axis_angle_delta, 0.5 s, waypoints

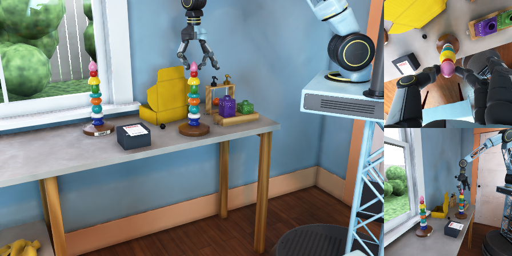R 703 3 317, 0 1 -100, -85 -53 0, 29, tips 0 -28 175, 30 95 177, 0 24 178, -30 99 175. Camera -99 1554 666, 44 -83 -35, -89 -46 -1

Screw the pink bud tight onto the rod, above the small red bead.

position: -0.1 -0.2 -0.1; rotation: 0.00 0.00 -1.00 31.2; gripper: 1.4; thumb: 0.0 1.8 -0.7; index: 0.0 0.0 0.0; middle: 0.0 -2.7 -1.1; ring: 0.0 0.0 0.0
